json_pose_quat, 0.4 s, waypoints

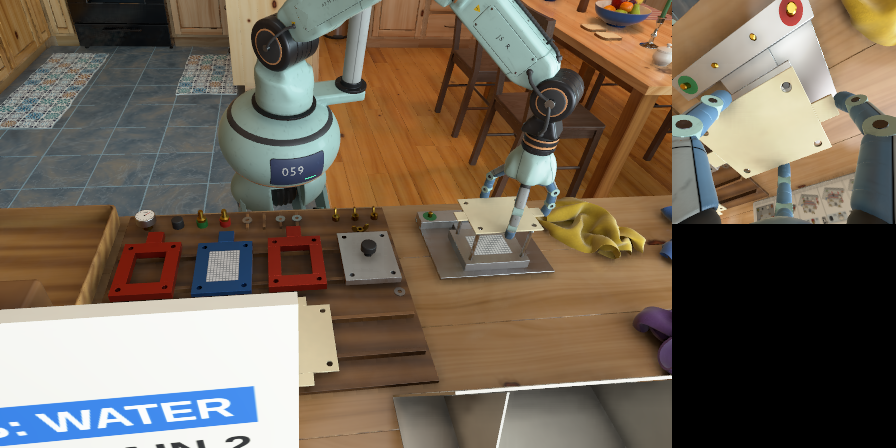R 495 315 119, -1 1 -100, 96 27 -1, 124, tips 0 -72 147, 59 34 147, -60 35 147. Base. Camera 1040 -329 681, -70 32 -63, 38 92 5
{"arm": {"position": [0.495, 0.315, 0.119], "rotation": [0.004, -0.604, -0.797, 0.000], "gripper": 0.124, "thumb": [0.000, -0.072, 0.147], "index": [0.059, 0.034, 0.147], "middle": [-0.060, 0.035, 0.147]}, "base": [0.000, 0.000, 0.000]}

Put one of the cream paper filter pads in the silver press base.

{"arm": {"position": [0.495, 0.315, 0.114], "gripper": 0.109, "thumb": [0.000, -0.068, 0.148], "index": [0.056, 0.032, 0.147], "middle": [-0.056, 0.032, 0.148]}}
